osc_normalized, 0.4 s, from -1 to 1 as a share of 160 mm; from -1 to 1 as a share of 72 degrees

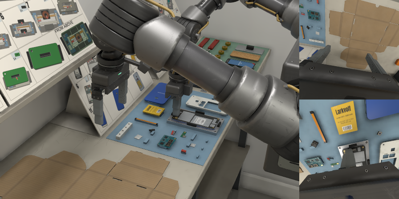R 495 -212 33, 0 0 -100, 4 -100 0, 0. L 538 147 215, 0 0 -100, 0 100 0, 110. Base. Camera 17 1048 823, 36 -79 -49, -90 -43 4

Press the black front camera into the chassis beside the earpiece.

[0.000, -0.004, -0.036, 0.000, 0.000, 0.000, 1.00, 0.000, 0.000, 0.000, 0.000, 0.000, 0.000, -1.00, 0.000, 0.000, 0.000]
